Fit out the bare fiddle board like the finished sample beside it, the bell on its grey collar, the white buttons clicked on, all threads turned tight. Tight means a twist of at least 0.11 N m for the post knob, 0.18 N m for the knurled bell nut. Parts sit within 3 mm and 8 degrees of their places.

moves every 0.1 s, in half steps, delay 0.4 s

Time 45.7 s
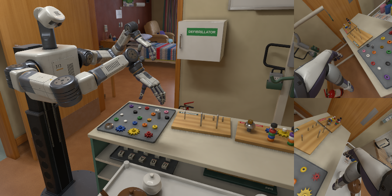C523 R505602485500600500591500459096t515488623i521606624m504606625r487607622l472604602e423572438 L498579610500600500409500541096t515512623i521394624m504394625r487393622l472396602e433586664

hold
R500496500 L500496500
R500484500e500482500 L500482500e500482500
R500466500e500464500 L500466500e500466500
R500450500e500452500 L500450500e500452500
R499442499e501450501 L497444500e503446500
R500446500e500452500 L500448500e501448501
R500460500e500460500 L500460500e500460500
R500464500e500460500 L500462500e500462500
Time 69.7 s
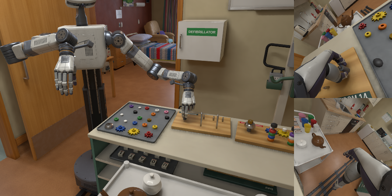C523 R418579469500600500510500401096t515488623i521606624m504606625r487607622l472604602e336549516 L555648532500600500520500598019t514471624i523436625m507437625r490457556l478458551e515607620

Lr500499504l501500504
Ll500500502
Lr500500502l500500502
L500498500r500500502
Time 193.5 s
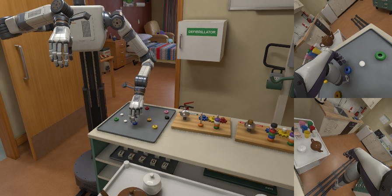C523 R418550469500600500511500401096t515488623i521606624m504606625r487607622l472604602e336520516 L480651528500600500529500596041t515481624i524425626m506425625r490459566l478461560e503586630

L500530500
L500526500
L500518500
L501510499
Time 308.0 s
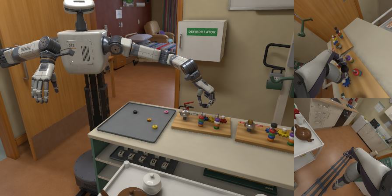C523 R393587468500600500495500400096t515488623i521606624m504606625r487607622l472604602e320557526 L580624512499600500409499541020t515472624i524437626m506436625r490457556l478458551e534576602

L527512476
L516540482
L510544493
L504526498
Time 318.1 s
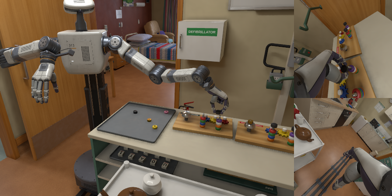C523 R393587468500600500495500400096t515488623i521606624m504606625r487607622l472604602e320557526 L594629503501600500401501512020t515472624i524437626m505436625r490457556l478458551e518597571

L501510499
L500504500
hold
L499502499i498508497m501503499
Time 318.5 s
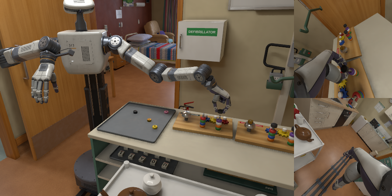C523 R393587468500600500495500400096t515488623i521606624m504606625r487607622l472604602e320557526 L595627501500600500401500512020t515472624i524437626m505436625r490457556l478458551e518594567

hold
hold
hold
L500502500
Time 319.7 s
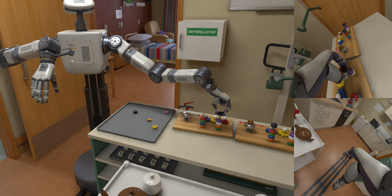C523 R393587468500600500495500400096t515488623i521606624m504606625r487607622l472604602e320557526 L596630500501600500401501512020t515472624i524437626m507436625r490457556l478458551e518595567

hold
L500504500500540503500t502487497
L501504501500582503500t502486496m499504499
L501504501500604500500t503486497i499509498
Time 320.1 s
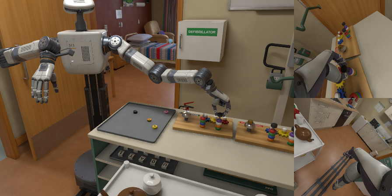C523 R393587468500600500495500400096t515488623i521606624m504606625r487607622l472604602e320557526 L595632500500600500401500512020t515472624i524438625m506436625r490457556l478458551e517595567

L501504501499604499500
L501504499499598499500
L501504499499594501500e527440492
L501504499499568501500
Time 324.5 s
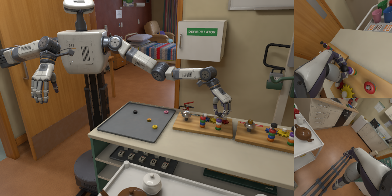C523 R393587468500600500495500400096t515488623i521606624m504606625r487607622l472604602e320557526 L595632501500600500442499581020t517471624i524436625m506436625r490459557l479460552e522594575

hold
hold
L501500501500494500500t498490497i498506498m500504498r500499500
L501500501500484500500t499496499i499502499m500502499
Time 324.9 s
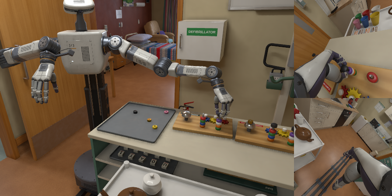C523 R393587467500600500495500400096t515488623i521606624m504606625r487607622l472604602e320557526 L595632501500600500466500594020t517471624i525436626m506436625r490458556l478459551e525586574

L500500500500454500500t500501500i500499500m500499500r500501500e489540517
L501500501500424500500t501503500i501497500m500497500r500501500
L501500501500406500500t501504500i500496500m500496500
L499500499500402500500
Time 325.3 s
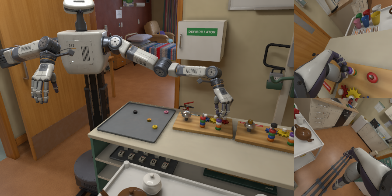C523 R393587467500600500495500400096t515488623i521606624m504606625r487607622l472604602e320557526 L595632501500600500464500593020t516471624i524436625m506436625r490458556l478459551e525586574

L498502496501398501500t500501500i500497500r500500501l500500501
L498500496503398500500t499500500i500499500r500500503l500501503
L500500497503398500500r500501503
L499500499501404499500t499500500r500501507l501502506
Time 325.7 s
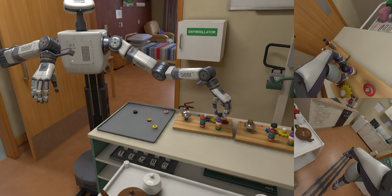C523 R393587468500600500495500400096t515488623i521606624m504606625r487607622l472604602e320557526 L596632501500600500422500563027t517475624i525432625m506432625r490459556l478459551e523594577

L499498499501434499500l501500503
Ll500500503
Lr500500502l500500502
L500502503i499501500r500500502
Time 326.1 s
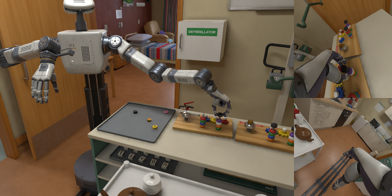C523 R393587468500600500495500400096t515488623i521606624m504606625r487607622l472604602e320557526 L596632501500600500400500497029t516475624i524430625m506431625r490459559l478460554e518593566

hold
Lt499495500i499505500m500505500l501501501
Li500505500
Li500505500m500505500
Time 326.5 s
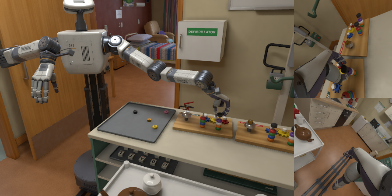C523 R393587468500600500495500400096t515488623i521606624m504606625r487607622l472604602e320557526 L595632501500600500403500477029t516475624i524430625m506431625r490460564l478460558e516588558

Lt500499500i500501500m500501500
Lt501495499i500502499m500502499
Lt501489497i499504498m500504498r500500497l500499498
Lt501486496i499506498m500506497l501500497
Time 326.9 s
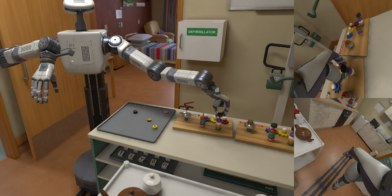C523 R393587468500600500495500400096t515488623i521606624m504606625r487607622l472604602e320557526 L595632501500600500403500478023t515472625i524435626m506435626r490460566l479461559e516588558

Lr500500497
Lm500506498r500500497l501499498
Lr500500497l501499498
L500500503499518501500l500500498
L500502503499556501500r500500497l500500498
L500502503500588500500
L500500503500602500500r500499497l500499498
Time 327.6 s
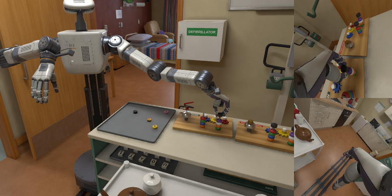C523 R393587468500600500495500400096t515488623i521606624m504606625r487607622l472604602e320557526 L595632501500600500403500478020t515471624i523436625m506435625r490460562l479461556e516588558

L500502503499604501500
L501502501499604501500
L501502501500600500500t498489497i499507499r500499499l500499499
L501502501497594500500
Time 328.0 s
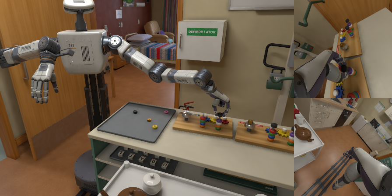C523 R393587467500600500495500400096t515488623i521606624m504606625r487607622l472604602e320557526 L595632501500600500401500511020t516471624i523436625m506435625r490460559l479460554e518594568

L501502501497584500500
L501502501497552500500r499499499l500499499
L499502501500520500500
hold
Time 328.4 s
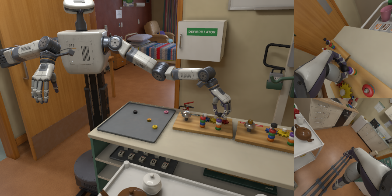C523 R393587468500600500495500400096t515488623i521606624m504606625r487607622l472604602e320557526 L595632501500600501432499574020t517470624i524435625m506435625r490459557l479459552e523593577

L501502501t498490497i500505498r500499499
Lt498489497
Li499506498
hold
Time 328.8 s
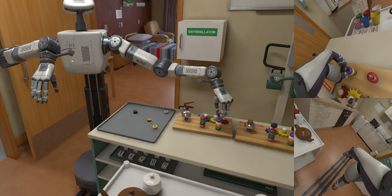C523 R393587468500600500495500400096t515488623i521606624m504606625r487607622l472604602e320557526 L595632501500600499465501594020t516470624i524436626m506435625r490458556l478458551e525587574

L501500501500498500500t499495499i499503500m500503499
L501500501500492500500t501500500i501500500m500499500
L500502500501468501500t500502500i500498500m500498500
L500502500501436501500t500504500i500496500m500496500e485548519
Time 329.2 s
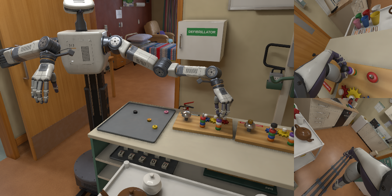C523 R393587468500600500495500400096t515488623i521606624m504606625r487607622l472604602e320557526 L595632501500600500466500594020t515470624i524436625m506435625r490457556l478458551e525587573

L500502500500412500500
L499502499500402500500t500502500m500498500
L499500499500398500500t500501500r500501504l500502503
L498498496500398500500r500501503l500501503
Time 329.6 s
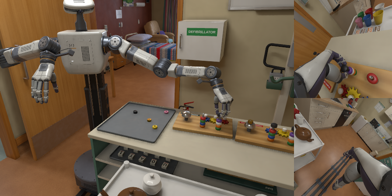C523 R393587468500600500495500400096t515488623i521606624m504606625r487607622l472604602e320557526 L595632501500600500457500590023t516472624i525435625m506434625r490457556l478458551e524589575

L498498496500400500500r500502507l501503504
L498500496500400500500r500501504l501501505
L500498497501422499500l500500503
L499498499503458500500r500500502l500500503
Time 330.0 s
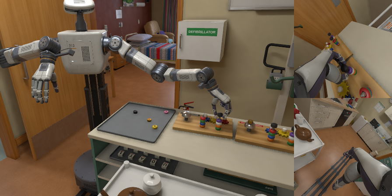C523 R393587468500600500495500400096t515488623i521606624m504606625r487607622l472604602e320557526 L595633501499600500411499546029t515475624i524431626m506431625r490457556l478458551e521596575

Lr500500502
L499500501500498500500r500500502
Lr500500502l501500501
Ll501500501
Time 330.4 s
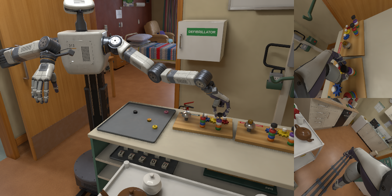C523 R393587467500600500495500400096t515488623i521606624m504606625r487607622l472604602e320557526 L595633500500600499402500483029t515475624i524431626m506431625r490459562l478460557e516591560

hold
Lr500500501
Lt500495500i500506500m500505500
hold
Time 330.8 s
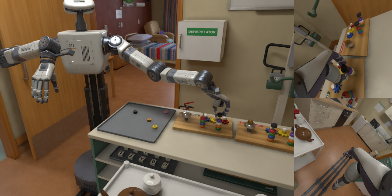C523 R393587468500600500495500400096t515488623i521606624m504606625r487607622l472604602e320557526 L595632501500600500403500477029t515475624i524431626m506431625r490459565l478461558e515589558

Li500506500m500505500
Lt499500500i499502500
Lt500495499i499504499m500502499r500500499
Lt500490497i499506498m500504498r500500497l500500498
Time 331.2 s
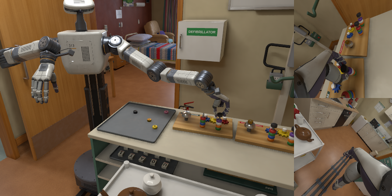C523 R393587468500600500495500400096t515488623i521606624m504606625r487607622l472604602e320557526 L595632501500600500403500477027t515474624i524432626m506432625r490459566l479461559e515589558

Lt501486496i499507497m499505497
L500500500r500500497l501500497
Li499508498m500506498r500500497
L500500500500502500500l501499498
L501500499500522500500r500500497l500500498
L501500499500558500500
L500500500500588500500r500499497l500500498
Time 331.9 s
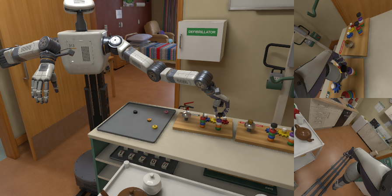C523 R393587468500600500495500400096t515488623i521606624m504606625r487607622l472604602e320557526 L595633501500600500403500477020t516471624i524437625m506435625r490459563l479461557e515589558

L501500501499600501500
L501500501499602501500r500499497l500499498
L500500500500602500500
L500500500499602499500
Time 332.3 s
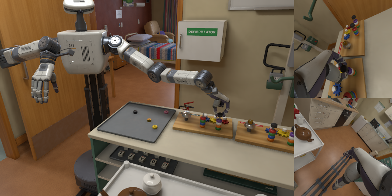C523 R393587468500600500495500400096t515488623i521606624m504606625r487607622l472604602e320557526 L595633500500600500400500494019t515471624i524437626m507436625r490460560l479460554e516592562

L500500500499596501500r499499499l500499499
L501498501499584501500
L500498500497552500500
hold
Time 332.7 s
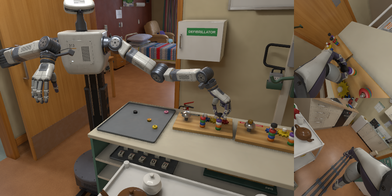C523 R393587468500600500495500400096t515488623i521606624m504606625r487607622l472604602e320557526 L595632501500600501421499561020t515471624i524437626m507436625r490459557l479460552e521596576

hold
hold
hold
hold
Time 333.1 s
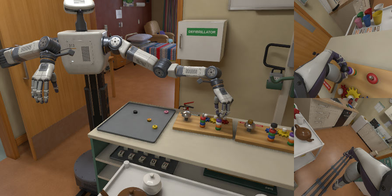C523 R393587468500600500495500400096t515488623i521606624m504606625r487607622l472604602e320557526 L595632501499600500464500593020t516471624i524437626m507436625r490458556l478459551e524587573

L500498500
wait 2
L500498500500494500500t500491498i499505499m500504499
L499498499500484500500t500497500i500501500m500501500
L499498499503456500500t500501500i500499500m500499500e489536515
L500500500503426500500t501503500i500496500m500497500
L500500500500406500500t501504500i500496500m500496500
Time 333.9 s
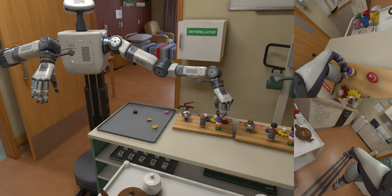C523 R393587468500600500495500400096t515488623i521606624m504606625r487607622l472604602e320557526 L595632501500600499466500594020t516471624i524437626m507436625r490458556l478459551e524587573

L499500499500400500500
L499500499500398500500t500501500i500497500
L500502497500400500500r500502503l500501504
L500502497500400500500i499498500r500502506l500501503
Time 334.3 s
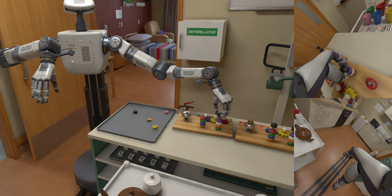C523 R393587468500600500495500400096t515488623i521606624m504606625r487607622l472604602e320557526 L595632501500600501441499580023t515473624i525436626m507434625r490458556l478459551e523593575

L500500497503404500500r500501505l501502506
L499498499503436500500t499500500r500500503l501501504
L497498500501472499500r500500502l500500503
L497500503500494500500r500500502l500500502
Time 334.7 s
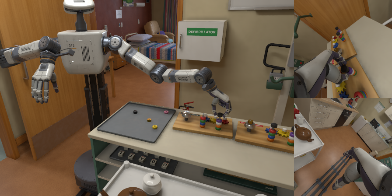C523 R393587468500600500495500400096t515488623i521606624m504606625r487607622l472604602e320557526 L595632501500600500403500523030t516476624i525432626m507431626r490458557l478459552e519596570

Lr500500502
Lr500500502
Lr500500502l501500501
hold
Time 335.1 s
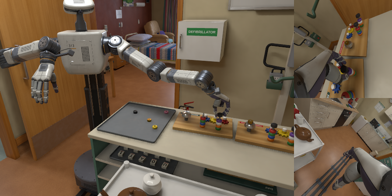C523 R393587467500600500495500400096t515488623i521606624m504606625r487607622l472604602e320557526 L595632500500600500403500477030t515476624i524431626m507431626r490460562l478460558e515589557

L500504497
hold
hold
hold
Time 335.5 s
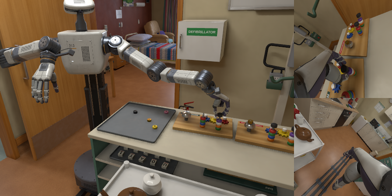C523 R393587468500600500495500400096t515488623i521606624m504606625r487607622l472604602e320557526 L595632500500600500403500477030t515476624i524431626m507431626r490460565l478461559e515589557

Lt500495500i500507500m499505500
Lm499506500
Lt500495500i500507499
Lt500498500i500503499m500500499
Lt500495499i499505499m500503499
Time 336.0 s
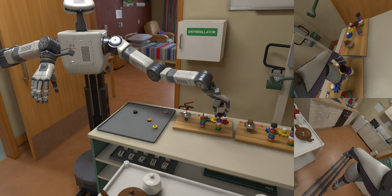C523 R393587468500600500495500400096t515488623i521606624m504606625r487607622l472604602e320557526 L595633500500600500403500477030t515476624i524431626m507431626r490460565l479461560e515588557

Lt501490497i499506498m500505497r500500498l500500498
Lm500506498r500500497l501500497
L499500501
L500500503500506500500t500492498r500500497l501499497
L500500503500538500500r500500497
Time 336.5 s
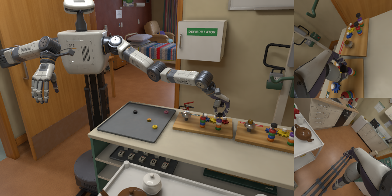C523 R393587468500600500495500400096t515488623i521606624m504606625r487607622l472604602e320557526 L595632500500600500403500477022t515472625i524436626m506434626r490460565l479461560e515588557

L500500503500574500500l500500498
L499498504500596500500t500491498i499506499r500499497l500500498
L500498506500604500500t500490497i499507498m500506498l500500498
L502498504500606500500t500488497i499508498r500499497l500499498
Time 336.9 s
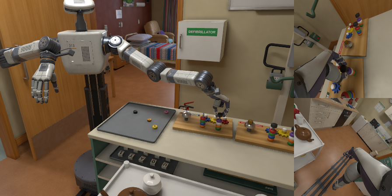C523 R393587467500600500495500400096t515488623i521606624m504606625r487607622l472604602e320557526 L595633500500600500402500481020t515471624i524437625m506435625r490460562l479460556e515589557

L503498503499604501500l500499498
L501498501499600501500r500499498l500499498
L501498501497594500500e524444489
L503496503497568500500r500499499
